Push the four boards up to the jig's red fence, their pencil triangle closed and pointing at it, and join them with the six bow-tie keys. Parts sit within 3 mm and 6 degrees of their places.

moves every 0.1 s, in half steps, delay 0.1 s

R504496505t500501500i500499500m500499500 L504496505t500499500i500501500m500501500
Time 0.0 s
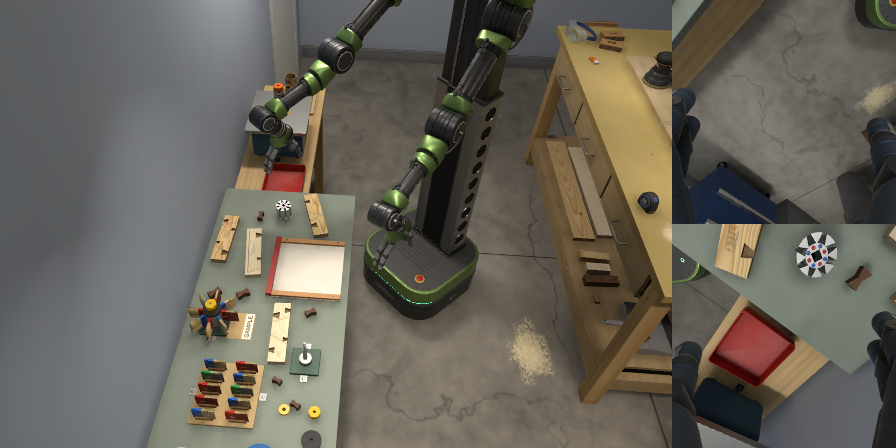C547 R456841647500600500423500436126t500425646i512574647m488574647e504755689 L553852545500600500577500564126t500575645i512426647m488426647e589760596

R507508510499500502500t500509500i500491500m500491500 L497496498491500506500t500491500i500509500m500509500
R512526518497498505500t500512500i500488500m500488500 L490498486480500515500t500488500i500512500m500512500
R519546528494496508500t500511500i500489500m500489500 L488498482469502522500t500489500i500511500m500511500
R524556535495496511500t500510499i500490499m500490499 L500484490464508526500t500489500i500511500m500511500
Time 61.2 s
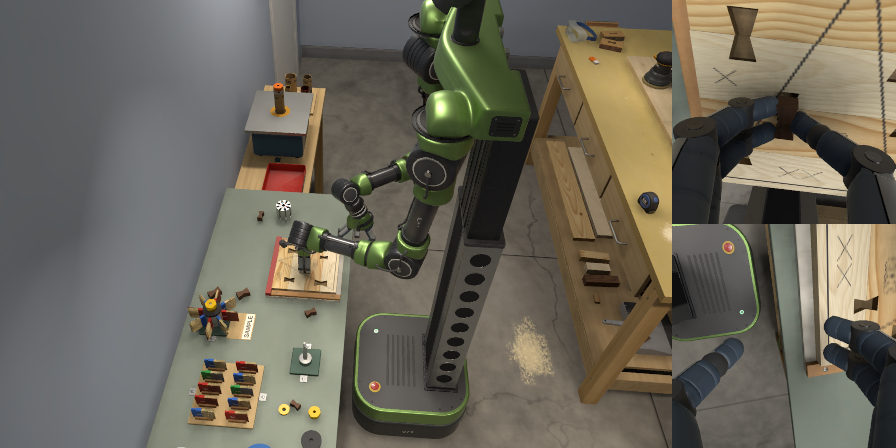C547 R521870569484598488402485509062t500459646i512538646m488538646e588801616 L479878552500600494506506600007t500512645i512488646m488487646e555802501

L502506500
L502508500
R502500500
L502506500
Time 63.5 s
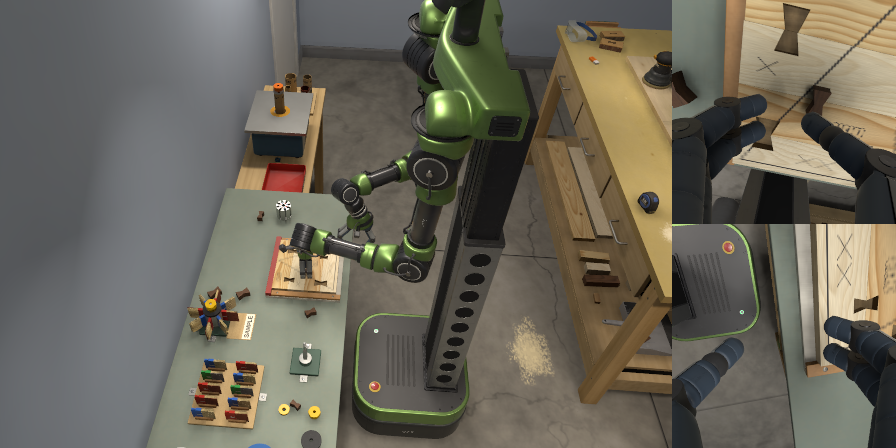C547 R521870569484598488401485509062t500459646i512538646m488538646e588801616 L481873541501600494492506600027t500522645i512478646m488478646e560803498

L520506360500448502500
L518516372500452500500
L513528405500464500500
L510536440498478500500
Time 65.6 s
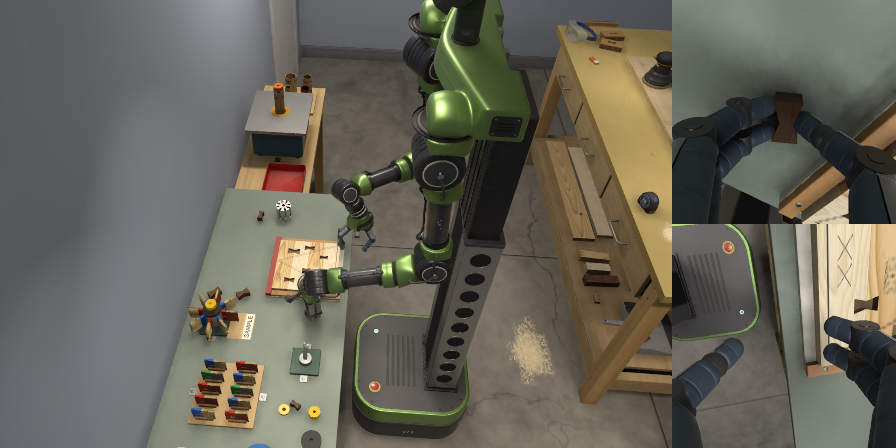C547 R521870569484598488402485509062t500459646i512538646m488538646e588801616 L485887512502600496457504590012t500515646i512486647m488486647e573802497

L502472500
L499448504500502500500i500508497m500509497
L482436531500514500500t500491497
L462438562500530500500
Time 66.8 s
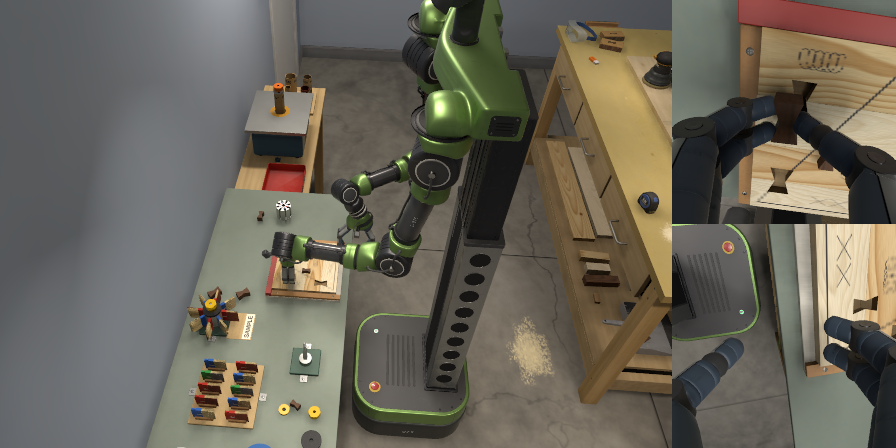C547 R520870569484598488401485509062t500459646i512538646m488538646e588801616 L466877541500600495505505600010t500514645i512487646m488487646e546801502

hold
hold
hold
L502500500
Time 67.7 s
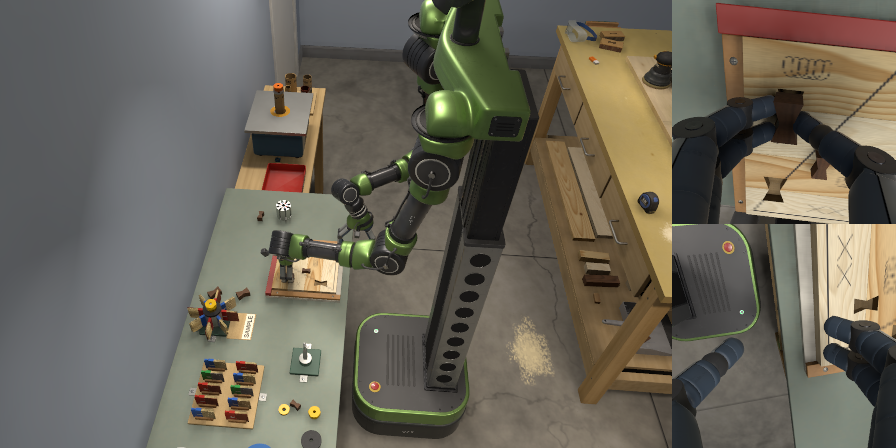C547 R521870569484598488402485509062t500459646i512538646m488538646e588801616 L465879542500600494507506600010t500514645i512487646m488487646e544801503

L502506502
L502504502
L502504500
hold
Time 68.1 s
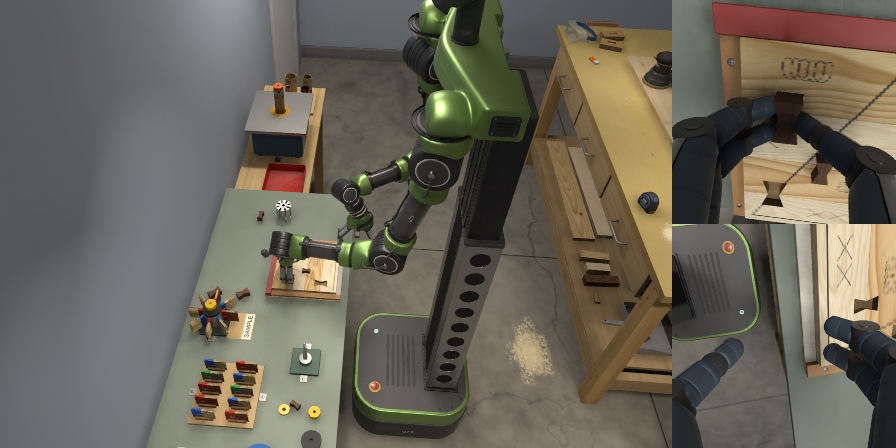C547 R521870569484598488401485509062t500459646i512538646m488538646e588801616 L465880543500600493507507600010t500514645i512487646m488487646e543801503

L502502500t500495499i500504499m500504499
Lt500499500i500500501m500500501
Lt500501500i500498500m500498500
Lt500503500i500497500m500497500
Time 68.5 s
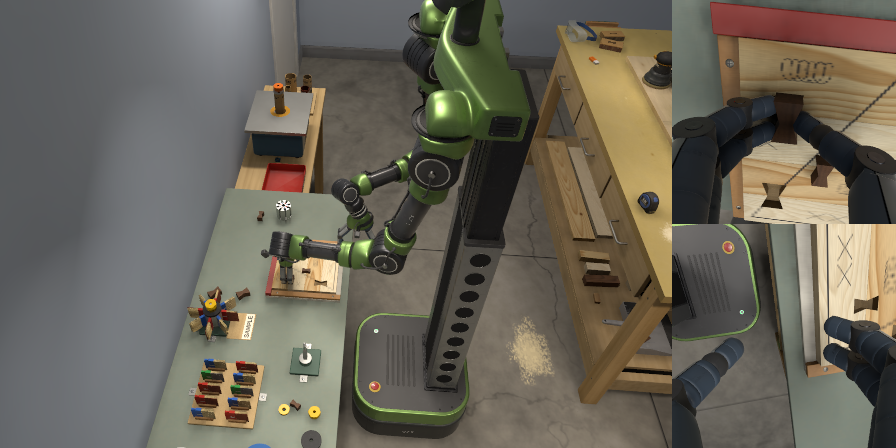C547 R521870569484598488402485509062t500459646i512538646m488538646e588801616 L465881543500600493507507600011t500514645i512486647m488486647e543801503

Lt500504499i500497499m500497499
hold
Lt500502500i500498500m500497500
Li500498500m500498500
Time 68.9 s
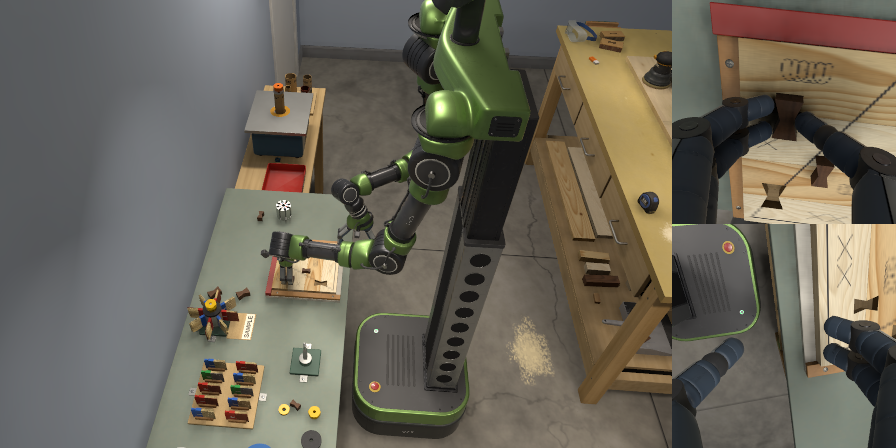C547 R521870569484598488401485509062t500459646i512538646m488538646e588801616 L465881543500600493507507600017t500518645i512483646m488483647e543801503

Lt500501501
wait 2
L493480497500498500500
L481464493500490500500t500504500i500496500m500496500
L443464482502474502500t500505500i500495500m500495500
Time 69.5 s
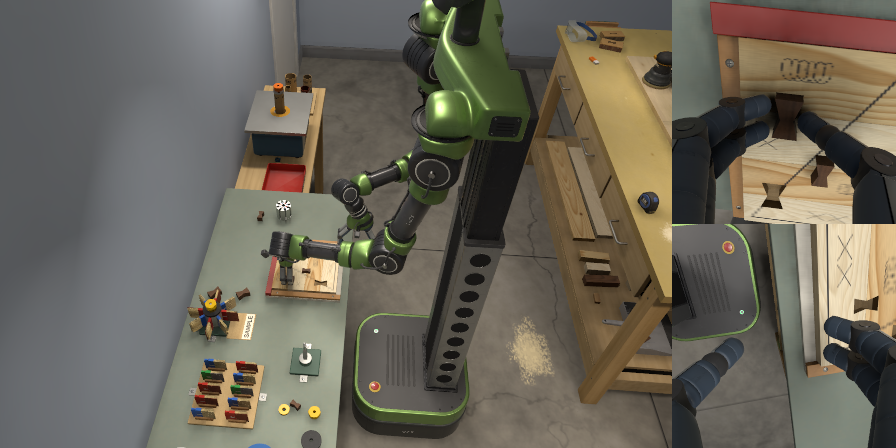C547 R521870569484598488401485509062t500459646i512538646m488538646e588801616 L465880542500600493507507600021t500520645i512482646m488482647e543801503

L407480471502456502500
L379494461502446502500
L373500460502442502500
L377502461502444502500
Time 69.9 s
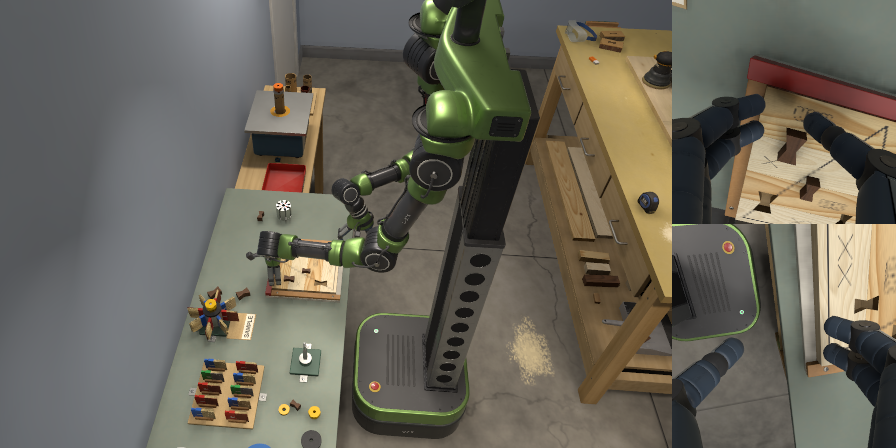C547 R521870569484598488402485509062t500459646i512538646m488538646e588801616 L451876538501600494485506599030t500524645i512477646m488477647e534798504

L390502465502448502500
L413508472500458502500
L441512480500470502500
L468510488
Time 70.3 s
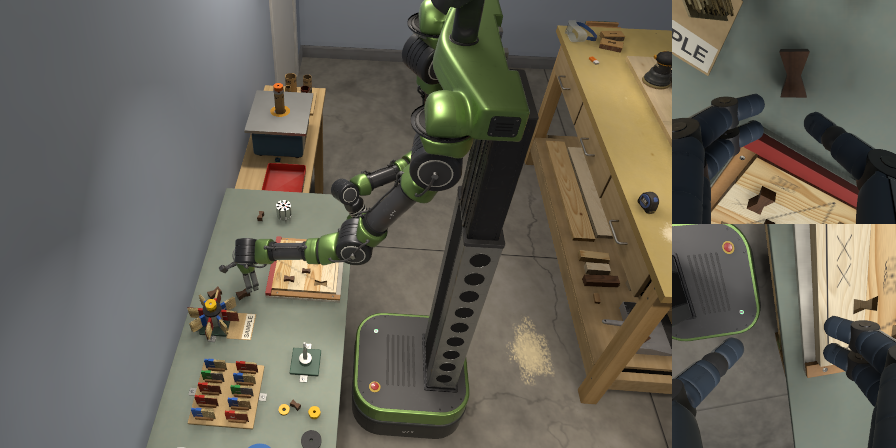C547 R520870569484598488401485509062t500459646i512538646m488538646e588801616 L431877532503600496455504589031t500524645i512477646m488477647e518791505

L487504494500492502500
hold
hold
hold
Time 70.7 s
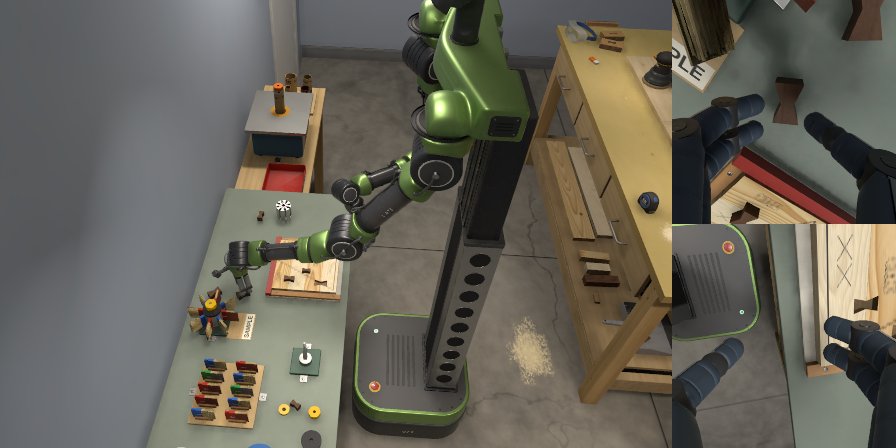C547 R521870569484598488402485509062t500459646i512538646m488538646e588801616 L426878531502600497448504585031t500524645i512477646m488477647e513788505

hold
hold
L502518502t500498500i500501500m500502500
L502536502t500495499i500504499m500504499
L502546502t500498500i500501500m500502500
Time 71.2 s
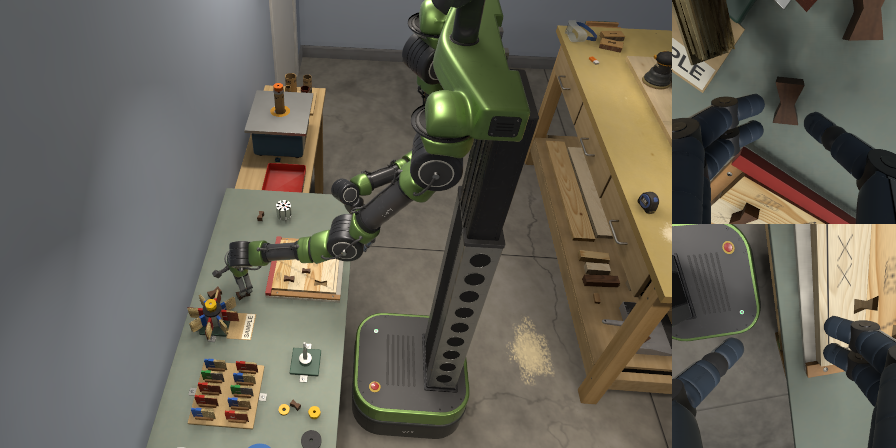C547 R521870569484598488402485509062t500459646i512538646m488538646e588801616 L426879531502600497448504585030t500524645i512477646m488477647e513788505

L502540500t500495499i500504499m500504499
L502528500t500496500i500504500m500504500
Lm500504500
L502502500t500497501i500503501m500504501
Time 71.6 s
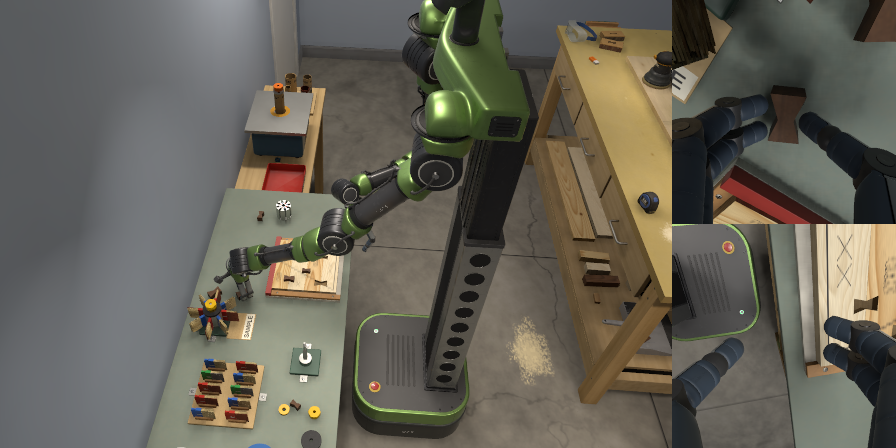C547 R521870569484598488401485509062t500459646i512538646m488538646e588801616 L426887531502600497448504586022t500519645i512480646m488481646e506783506

Lt500496501i500503501m500504501
Li500504500m500504500
Lt500498499i500502499m500502499
Lt500494497i500504498m500505498
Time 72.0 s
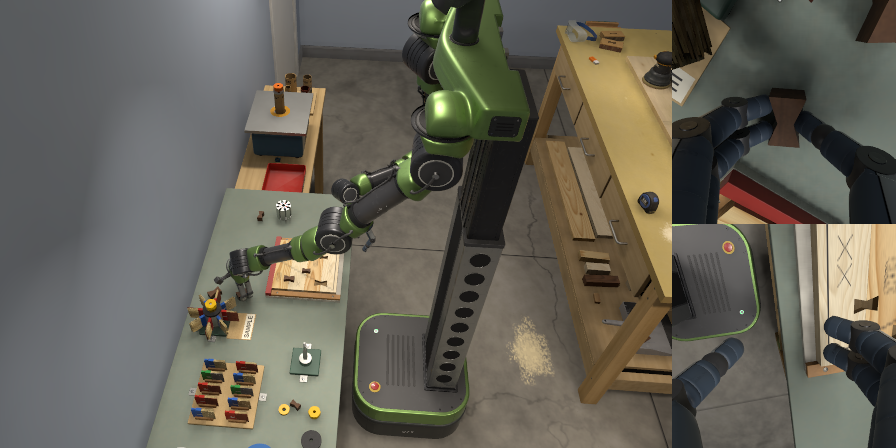C547 R521870569484598488402485509062t500459646i512538646m488538646e588801616 L426887531502600497448504585015t500516646i512483647m488485647e505782506

Lt500491496i500507498m500507497
Lt500490496i500507498m500508497
hold
L504496499i500508497m500508497
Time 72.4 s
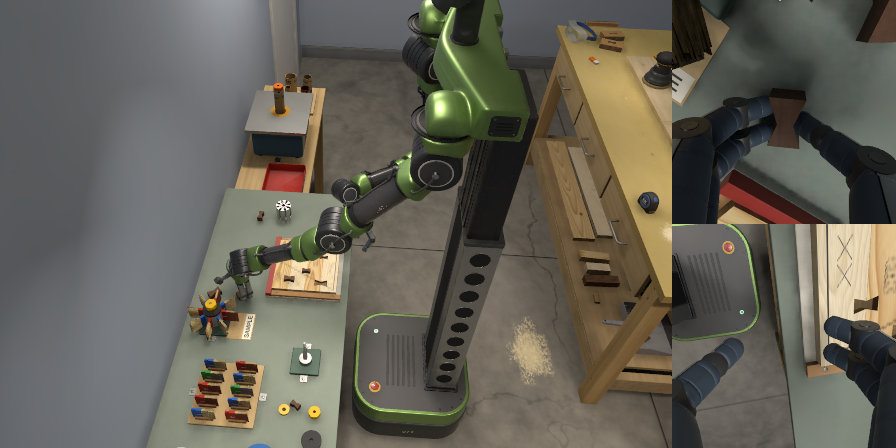C547 R521870569484598488401485509062t500459646i512538646m488538646e588801616 L426888531502600497448504586012t500514645i512485646m488485646e505782506

hold
hold
hold
L502466502500502500500
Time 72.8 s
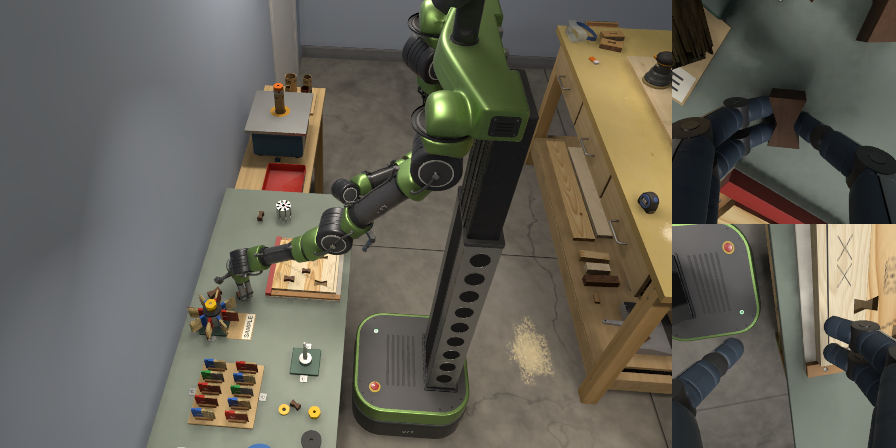C547 R521870569484598488402485509062t500459646i512538646m488538646e588801616 L426887531502600497448504586012t500514645i512485646m488486646e506783506

L508436501
L537416505500510500500
L574418508500518500500
L611440512500528500500
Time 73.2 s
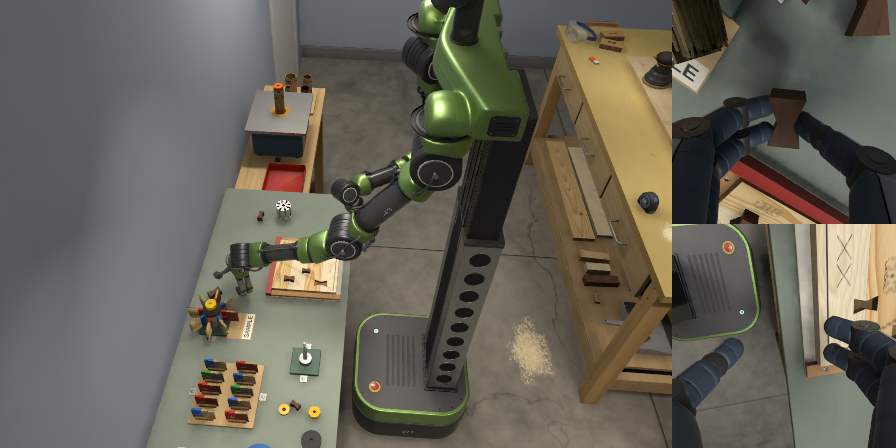C547 R520870569484598488401485509062t500459646i512538646m488538646e588801616 L428879531502600497450504587012t500514645i512485646m488486646e515789505

L637466515498536500500
L652488517500540500500
L658496518500542498500
L658500518500542498500
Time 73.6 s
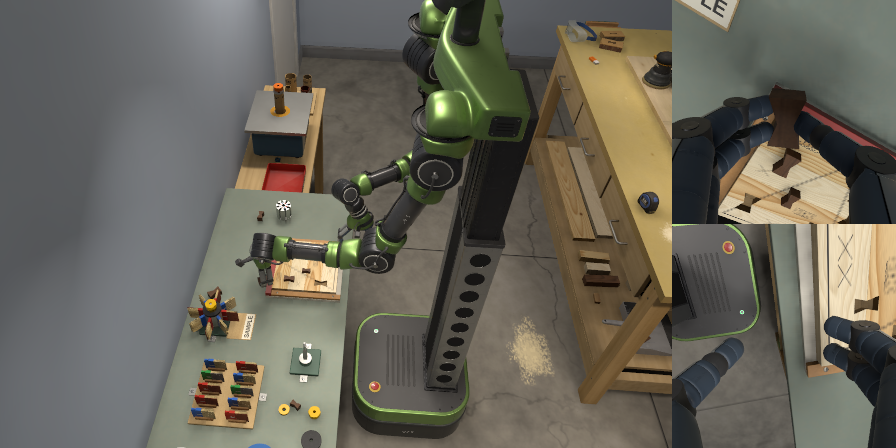C547 R521870569484598488401485509062t500459646i512538646m488538646e588801616 L449871534500600496468504595012t500514645i512485646m488486646e538799502

L658500520500542498500
L652506519500542498500
L644512516500538498500
L613526512500530498500
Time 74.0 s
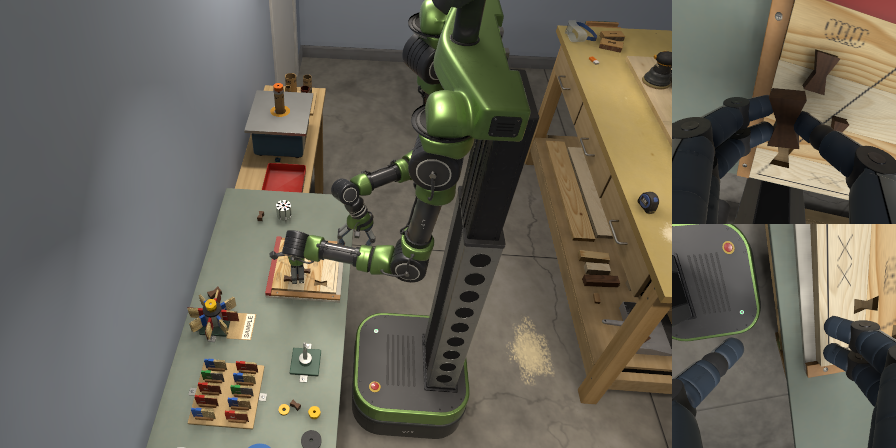C547 R521870569484598488401485509062t500459646i512538646m488538646e588801616 L476871537500600495493505600012t500514645i512485646m488486646e560803498

L578538507500520498500
L539532504502510500500
L516520502
hold
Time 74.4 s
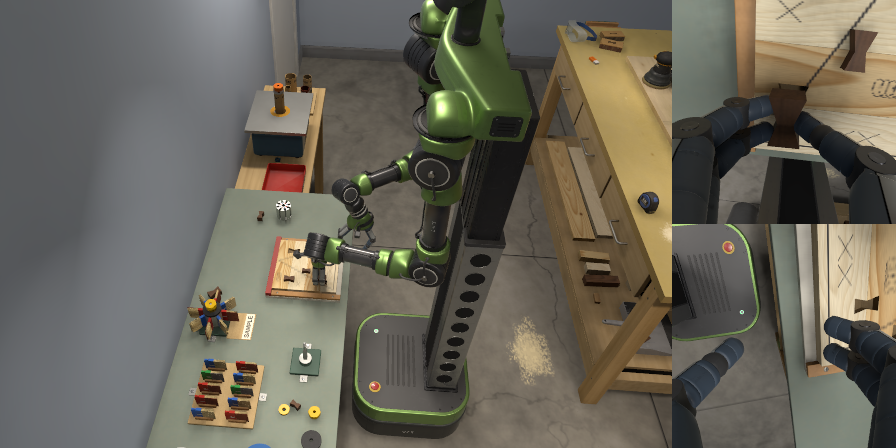C547 R521870569484598488402485509062t500459646i512538646m488538646e588801616 L492877539499600495507505600012t500514645i512485646m488486646e570803494

hold
hold
hold
L500502502498502500500
L499504504
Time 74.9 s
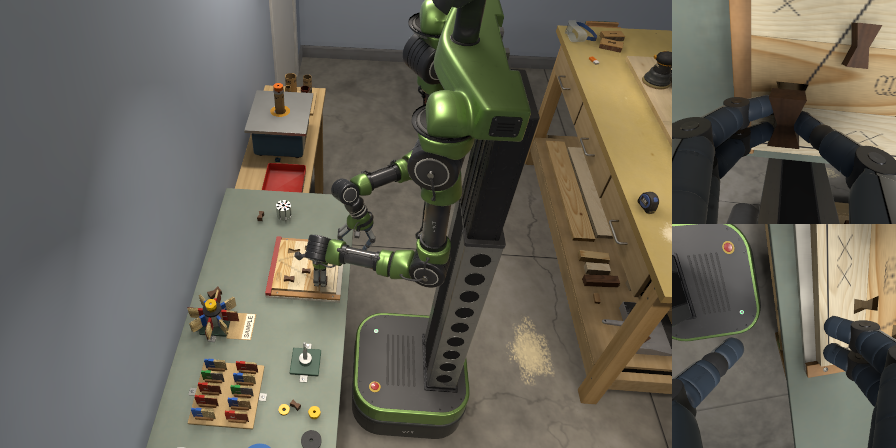C547 R521870569484598488402485509062t500459646i512538646m488538646e588801616 L493878539499600496508504600012t500514645i512485646m488486646e571803494

L499508506498504500500
L501508504498502500500
L502508502
L502508500
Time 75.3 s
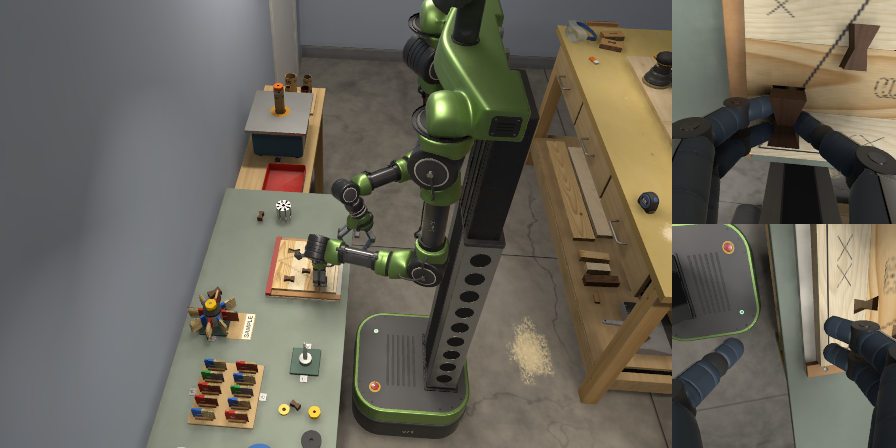C547 R521870569484598488401485509062t500459646i512538646m488538646e588801616 L492879539499600494509506599012t500514645i512485646m488486646e570803495

L502506500
L502504500
L502502500
L502502500t500492497i500506498m500507498
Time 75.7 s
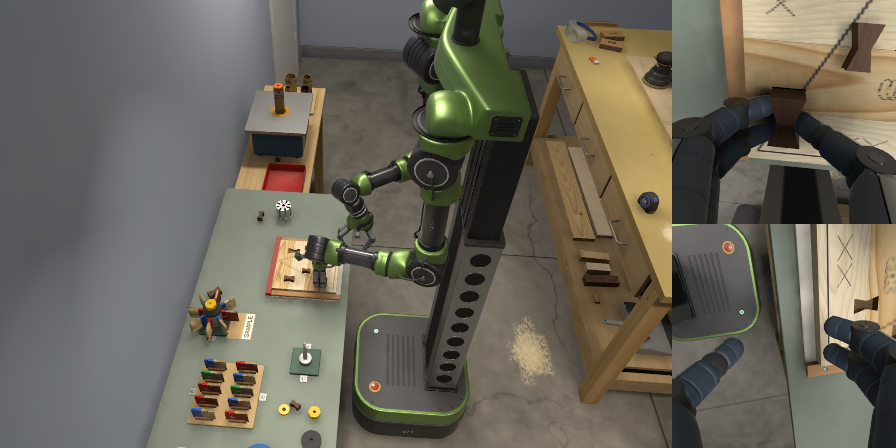C547 R521870569484598488402485509062t500459646i512538646m488538646e588801616 L492880539499600494509506599012t500514645i512485646m488486646e569803495

L502502500t500497499i500503499m500503499
L502502500t500501500i500499500m500499500
Lt500502500i500498500m500498500
Lt500503500i500497500m500497500
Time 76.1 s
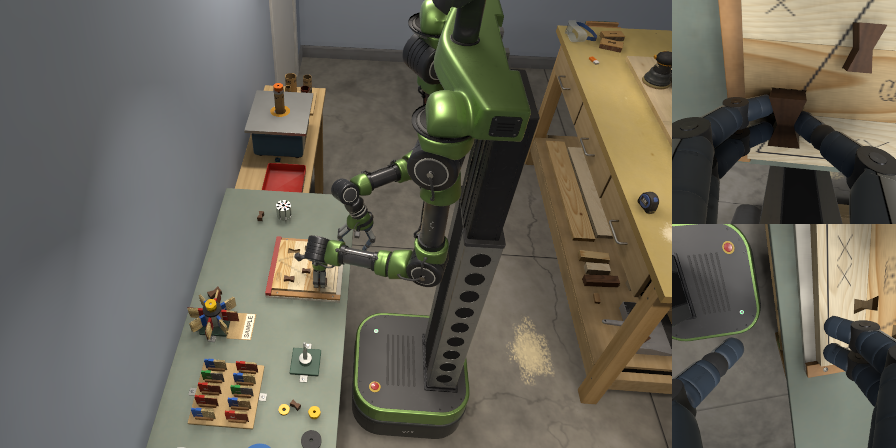C547 R521870569484598488401485509062t500459646i512538646m488538646e588801616 L492881539499600494509506599014t500516645i512484646m488485646e569803495

Lt500503500i500497500m500497500
hold
Lt500502500m500498500
Lt500502500
Lm500499500
Lm500499500
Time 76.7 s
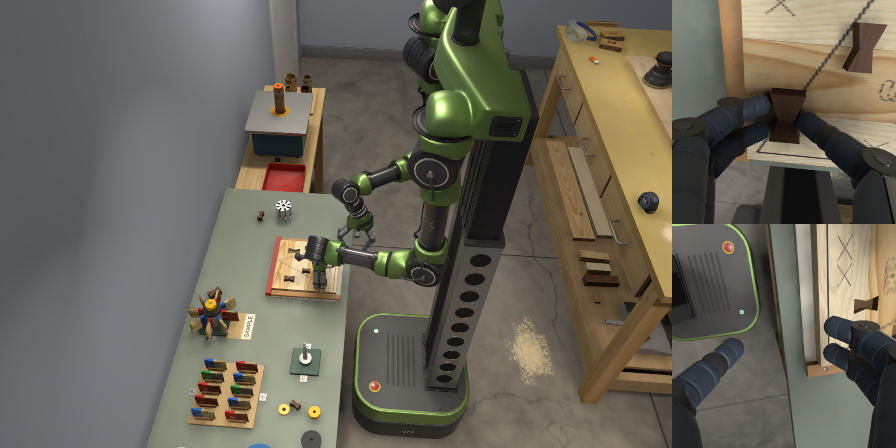C547 R521870569484598488401485509062t500459646i512538646m488538646e588801616 L492881539499600494509506599022t500520645i512481646m488481646e569803495

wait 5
L500500500
hold
hold
L502500500
hold
R502498500 L502498500
R502478502495500507500 L502474500
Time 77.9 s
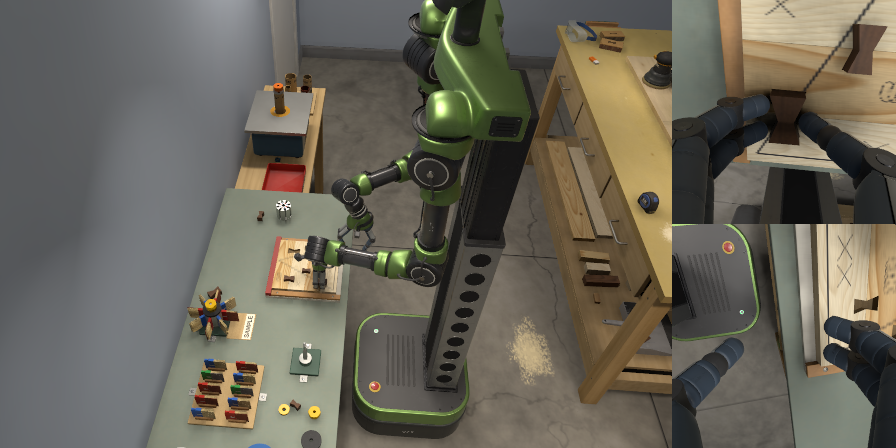C547 R521870569484598488401485509062t500459646i512538646m488538646e588801616 L492881539499600494509506599023t500520645i512481646m488480647e569803495

R507454503490500514500 L502444500t500503500i500497500m500497500
R526430512484500518500 L502404500t500504500i500496500
R550418523484498516500 L503376495
R574434536 L499372468i500498500
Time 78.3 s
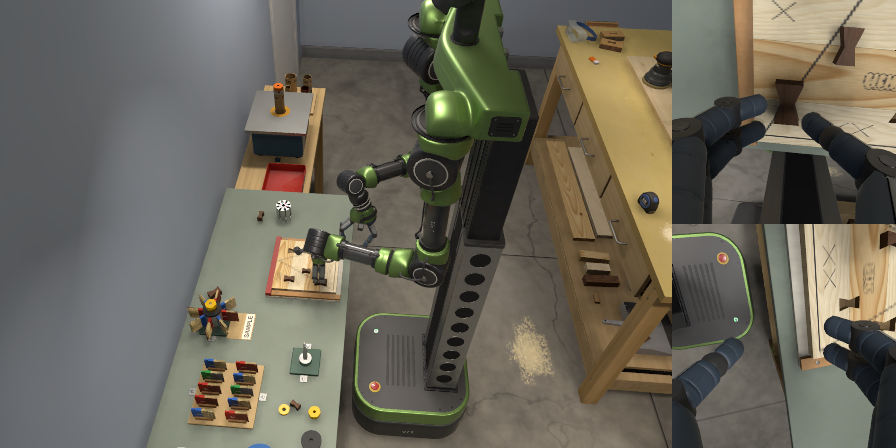C547 R522862570477596482403478510062t500459646i512538646m488538646e594799619 L492870539499600494509506599028t500523645i512478646m488478647e571803494

R587464540498500498500 L494388430498502500500
R576496536503500492500 L488424391496504501500
R556514526506500489500 L485458365494506499500
R530514514 L483484353494506499500
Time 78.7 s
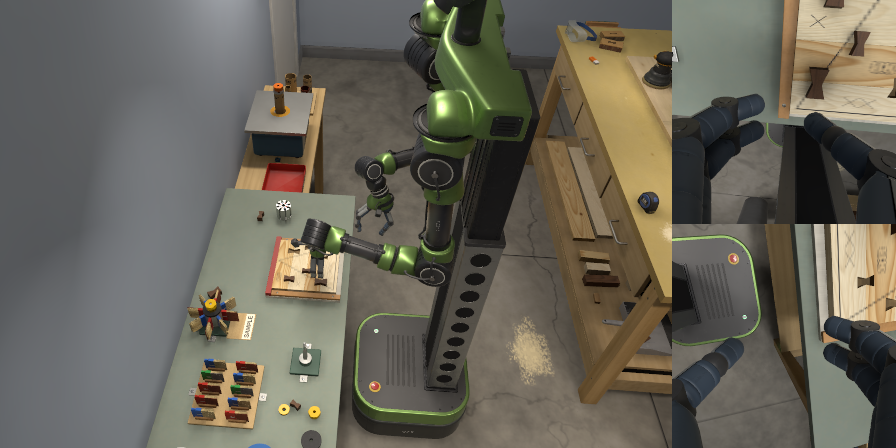C547 R536856577477595480403479510062t500459646i512538646m488538646e609793625 L491852527498600494511506599030t500524645i512477646m488477647e574802494

R515510506 L482496349494506499500
L482500347494506503500
L484502347493506509500
L484502347490506518500
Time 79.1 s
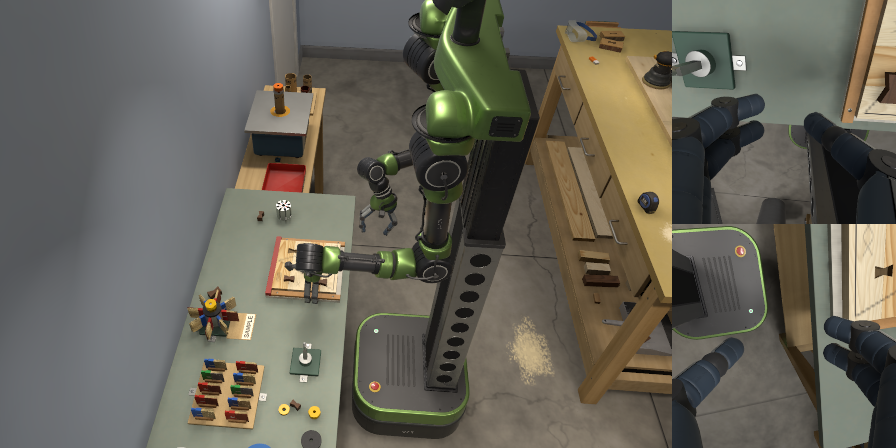C547 R539858578480596482402481509062t500459646i512538646m488538646e611792626 L488851500497600491514509599030t500524645i512477646m488477647e572803498

L486502348485506522500
L486502348483506525500
L486500348479506523500
L486502348478506517500
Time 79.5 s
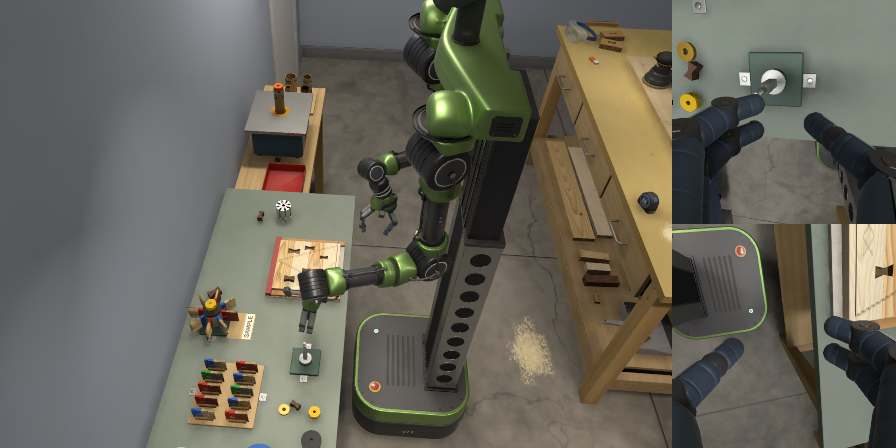C547 R539858578479596482402481509062t500459646i512538646m488538646e611792626 L485851474484598485516518597030t500524645i512477646m488477647e570803500

L484502349478504513500
L484506349479504507500
L483512351482504501500
L485536365489504494500
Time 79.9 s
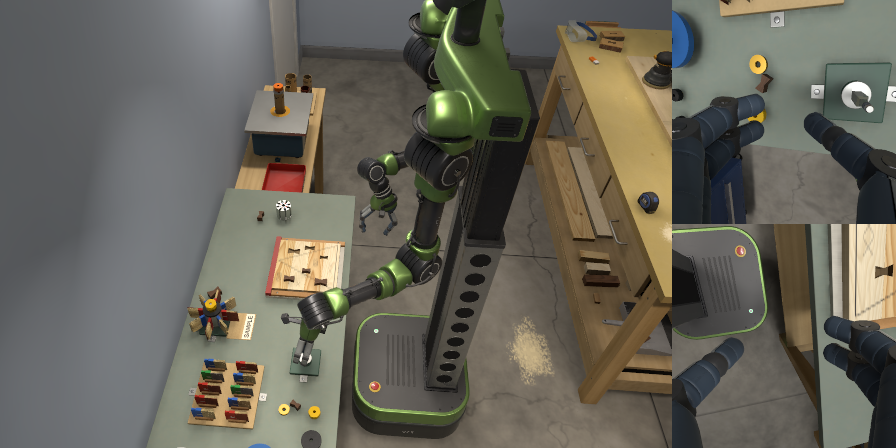C547 R539858578479596482402481509062t500459646i512538646m488538646e611792626 L481851448476594474517530594030t500524645i512477646m488477647e563803497

L485568385498502486500
L488598419509500477500
L491614453520498469500
L497604480520498473500
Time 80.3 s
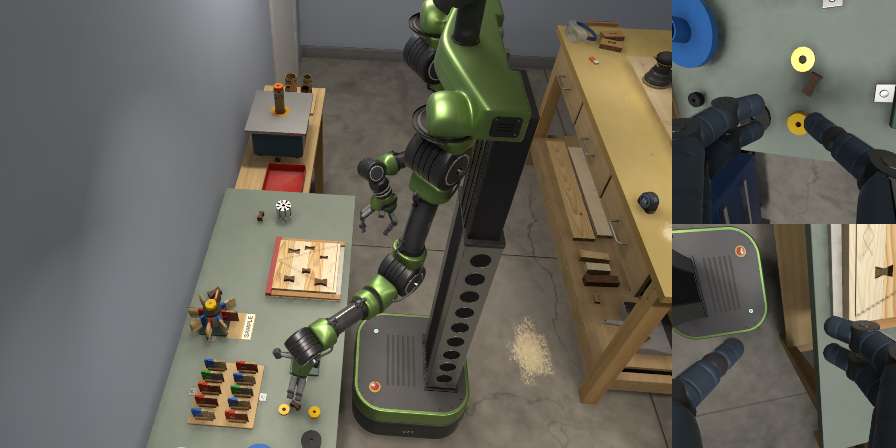C547 R539858578479596482402481509062t500459646i512538646m488538646e611792626 L479864429485596475521528594030t500524645i512477646m488477647e550801485

L501584496516500482500
L504552501507500491500
hold
L502504502
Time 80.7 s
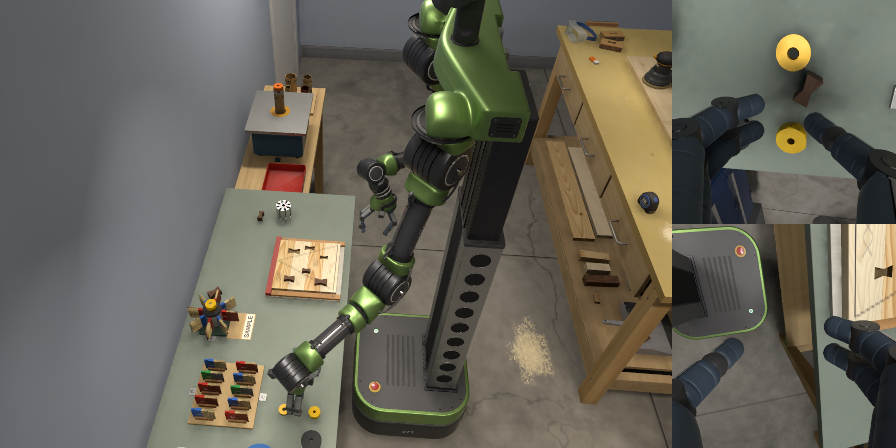C547 R539858578480596482402481509062t500459646i512538646m488538646e611792626 L479878427496599484523517596030t500524645i512477646m488477647e539797476

hold
hold
L494512511
L488524518
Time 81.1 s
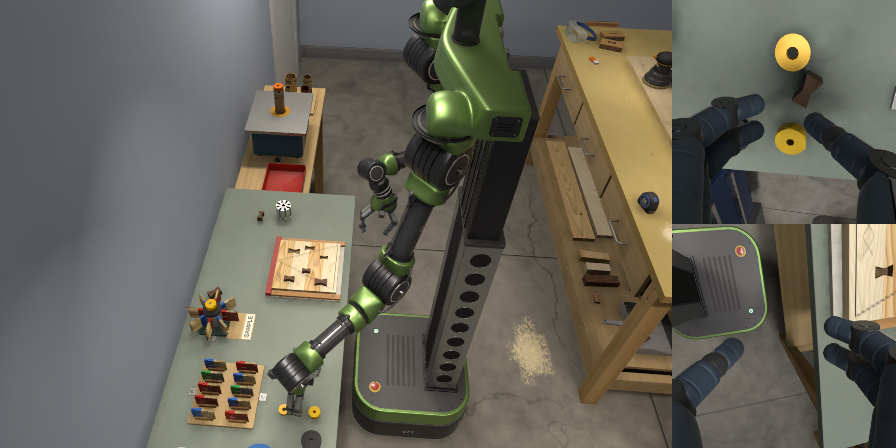C547 R539858578480596482402481509062t500459646i512538646m488538646e611792626 L479879427496599483523517596030t500524645i512477646m488477647e539797475

L487530520
L492526513
L497526507
L500528502t500497500i500504500m500504500
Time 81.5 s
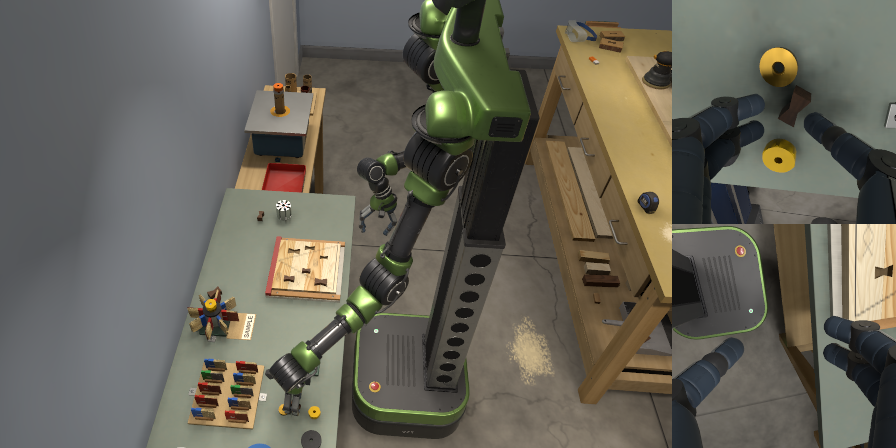C547 R539858578480596482402481509062t500459646i512538646m488538646e611792626 L477884430496599483523517596030t500524645i512477646m488477647e537797475

L500522502t500489500i500512500m500512500
L502512502
Lt500495500i500504500m500501500
Lt500497499i500503499m500504499
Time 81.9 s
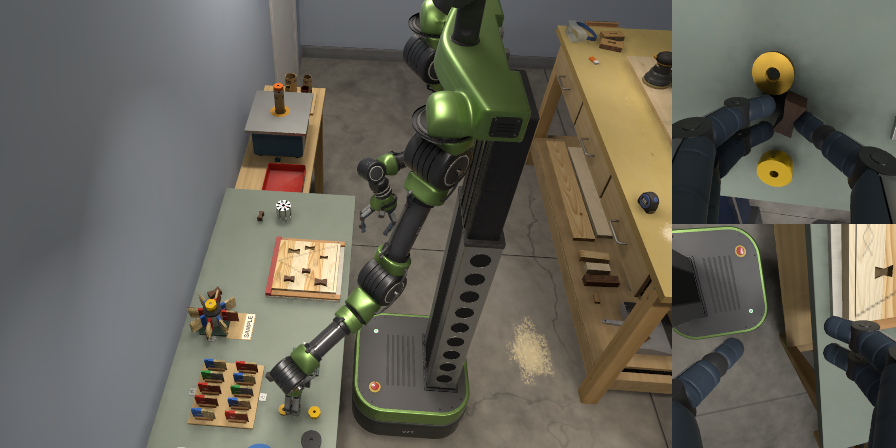C547 R539858578480596482402481509062t500459646i512538646m488538646e611792626 L477887430496599483523517596012t500516645i512486647m488486647e536796474

Lt500494497i500504498m500506497
Lt500495498m500507498
Lt500497499i500503499m500504499
L502498498m500504499
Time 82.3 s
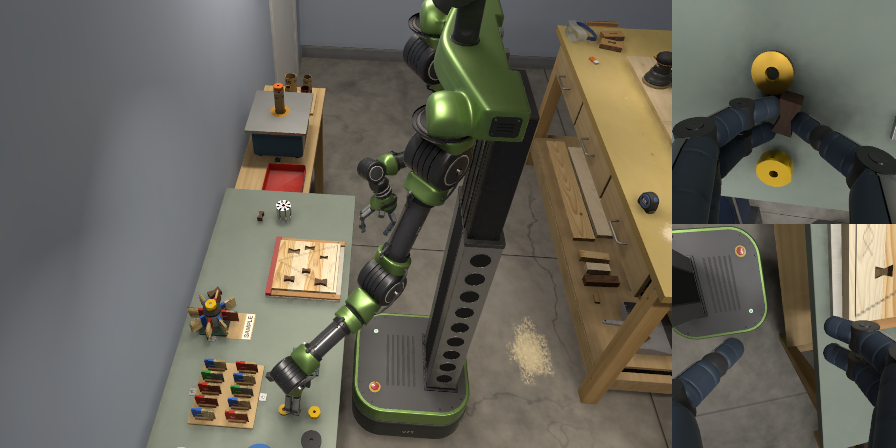C547 R539858578480596482402481509062t500459646i512538646m488538646e611792626 L477888430496599483523517596009t500514644i512489645m488487646e536796474

L508490489
L513476476498500502500t500497499
L504444469492502511500
L488410469483502523500t500496499i500501500m500505499
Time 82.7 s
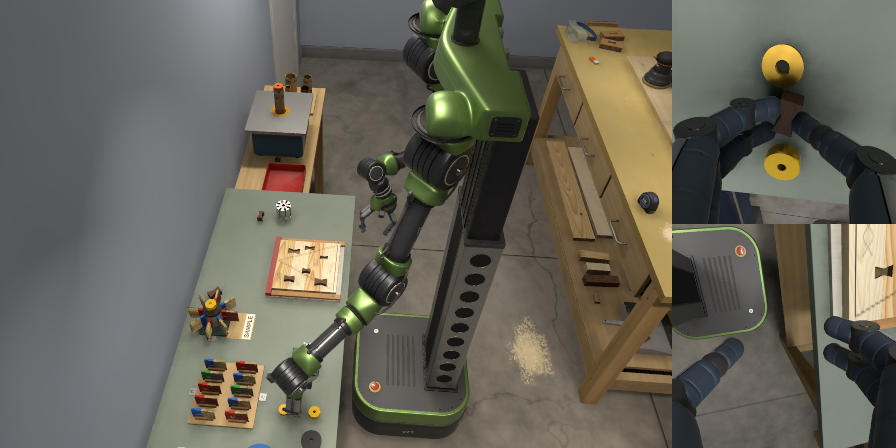C547 R539858578480596482402481509062t500459646i512538646m488538646e611792626 L478885428495598483523518596009t500514644i512490645m488487646e536796474

L480378477476502530500
L481358482474502532500t500495499i500502500m500506498
L493346491472502532500t500494498i500503499m500507497
L500340500472502532500t500493498i500504499m500507498
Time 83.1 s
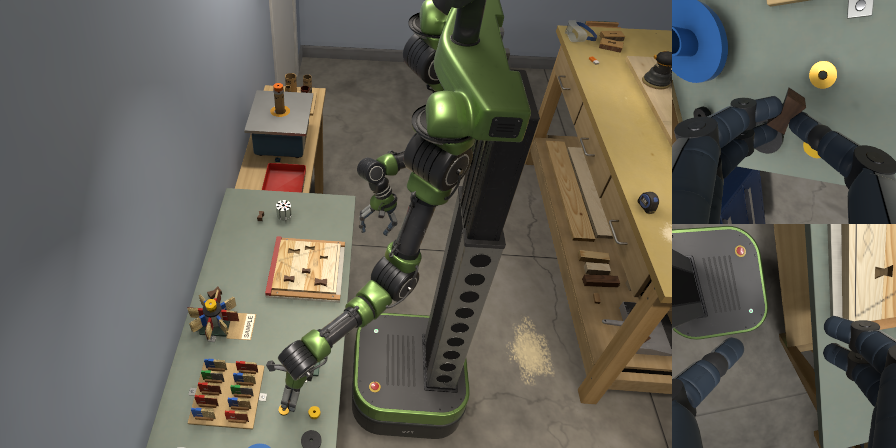C547 R539858578480596482402481509062t500459646i512538646m488538646e611792626 L474864423479593470520534592005t500511644i512490645m488490646e545800481

L512342510474500532500t500494497i500505498m500505498
L516342516474500530500
L518348526476500530500t500494498i500506498m500505499
L508358539478498529500
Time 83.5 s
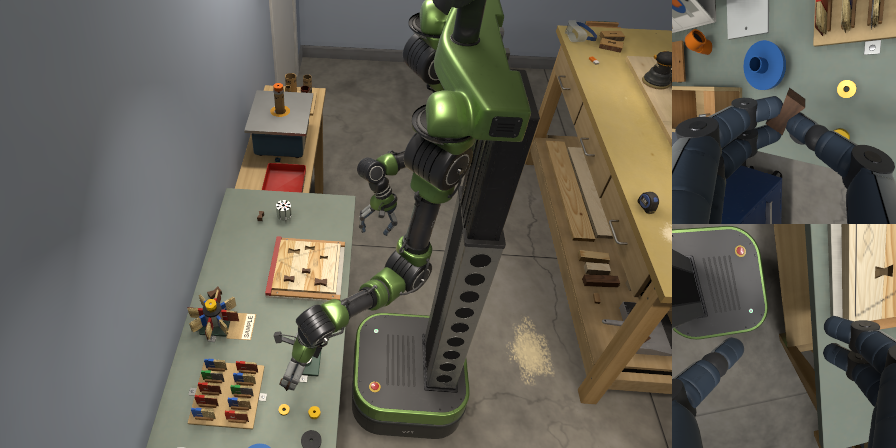C547 R539858578480596482402481509062t500459646i512538646m488538646e611792626 L475836424462582456512551585002t500510643i512491645m488492645e555802489

L480400574491498520500
L453444606503496510500t500494498i500507498m500505498
L436482632514496500500
L438500642520494495500
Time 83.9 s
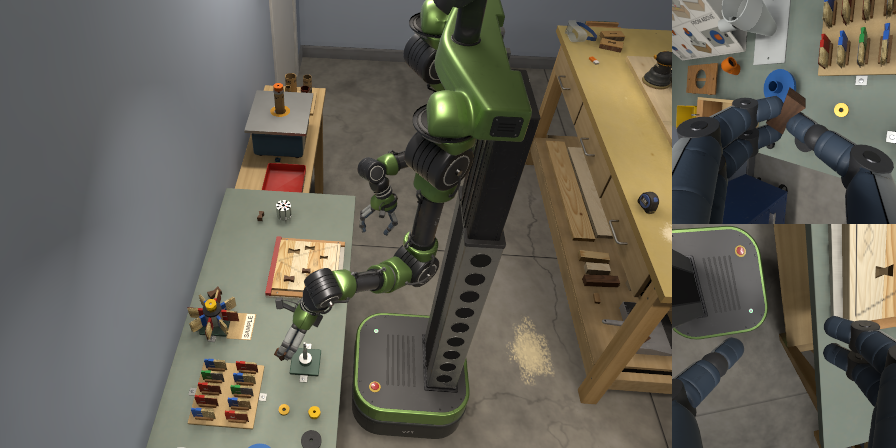C547 R539858578479596482402481509062t500459646i512538646m488538646e611792626 L471820438454575452505556583001t500510644i512491645m488492646e560803495

L447506649521494493500i500506498m500504499
L459506651521496491500t500495498i500505498m500503499
L472504656521496489500
L482502656520496487500t500496499m500502499
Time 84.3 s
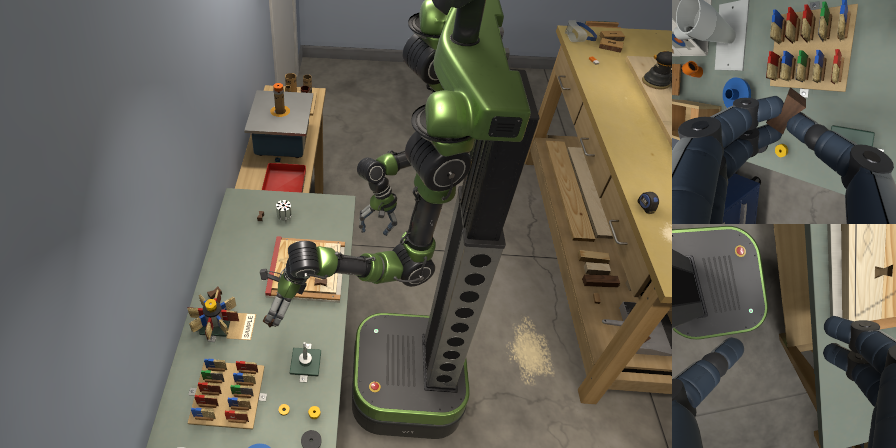C547 R539858578480596482402481509062t500459646i512538646m488538646e611792626 L462821464460582459504546589001t500510644i512491646m488492646e559803495

L491502659518496487500i500504498
L501502660518496487500t500497499
L511502658518496487500i500503499m500501500
L522500656518496485500t500498499
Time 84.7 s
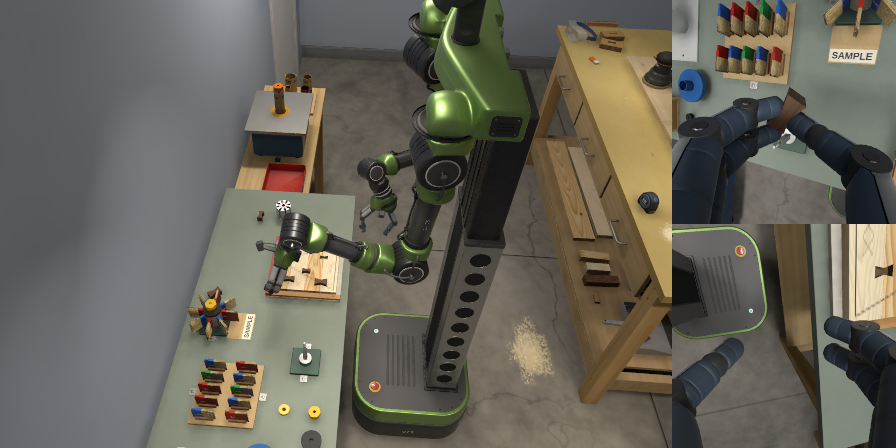C547 R539858578480596482402481509062t500459646i512538646m488538646e611792626 L461821492468589467505536593002t500510644i512491646m488492646e556803496

L532500655516496484500
L542498652514498484500
L554498648514498482500i500503499
L563498644514498482500m500501500
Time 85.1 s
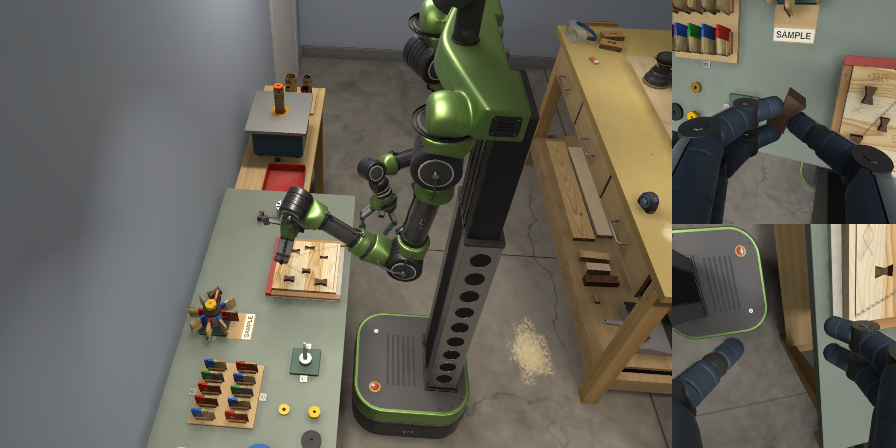C547 R539858578480596482402481509062t500459646i512538646m488538646e611792626 L466821519477594474506528596002t500511644i512491646m488491646e554802499

L573498641513496480500
L580496636511496478500
L589494631509496478500t500498500
L593494626509498478500t500499500i500502499
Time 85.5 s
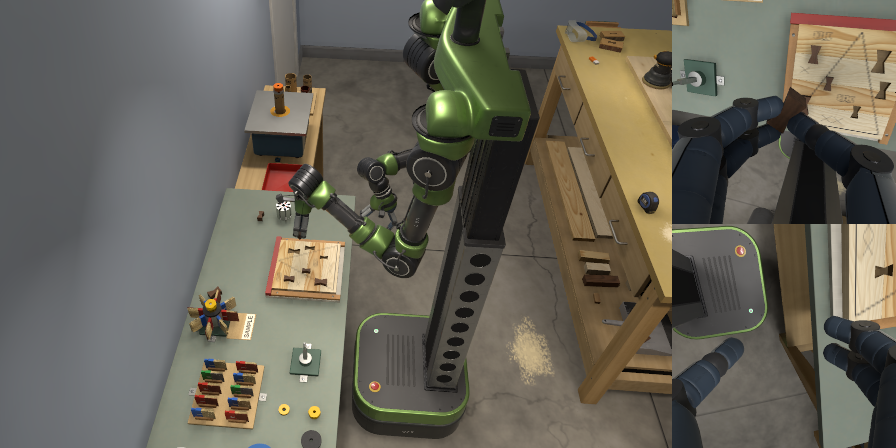C547 R539858578480596482402481509062t500459646i512538646m488538646e611792626 L479821543489597480506521598003t500511644i512491646m488491647e553802502

L583506627508500483500m500500499
L564524622504500487500
L534564598503500492500t500499500i500501500m500499500
L507602564503500495500
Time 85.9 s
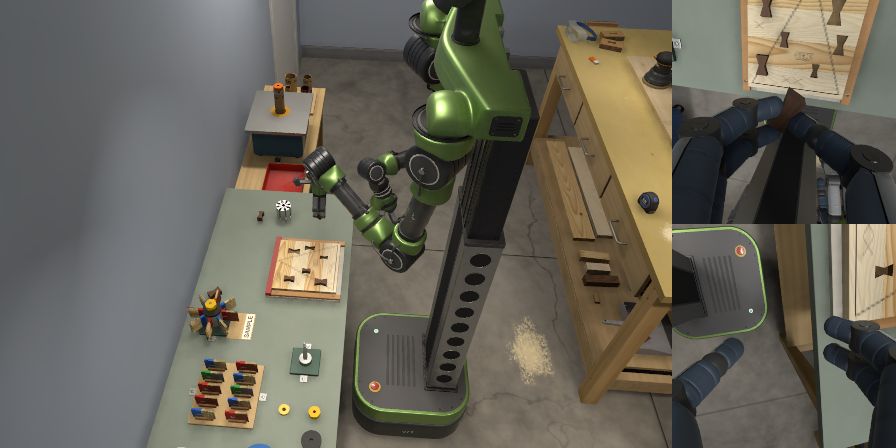C547 R539858578480596482402481509062t500459646i512538646m488538646e611792626 L493823565498598482508518598003t500511645i512491646m488491646e552802506

L495630533506500497500t500498499i500502499
L492640515m500501500
L496642503t500499499i500502499
L501642494
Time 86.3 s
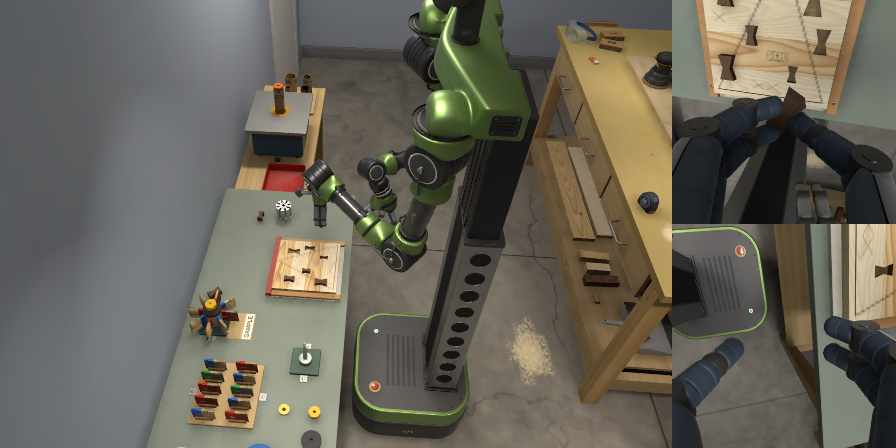C547 R539858578480596482402481509062t500459646i512538646m488538646e611792626 L492845572500599484508516598003t500511645i512491646m488490647e553802506

L508642487500500502500
L513634480t500497499i500503499
L513612480498500502500
L513586480i500504498m500502499
